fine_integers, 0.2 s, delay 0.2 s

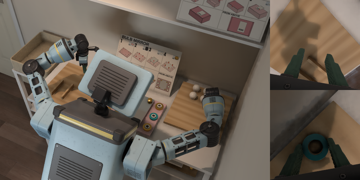R 569 -511 38, -22 -37 -90, -85 52 0, 49. L 525 337 173, 1 0 -100, -87 -49 -1, 43. Base. Camera -596 -493 1470, 62 27 -74, 42 -91 2
56931,-51113,3797,13338,-23893,3061,4929,52477,33672,17343,-27112,15760,-79,4255,0,0,0

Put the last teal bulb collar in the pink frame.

56571,-48125,7740,14654,-23184,3354,3940,52448,33701,17320,-27112,15760,-80,4255,2,12,1
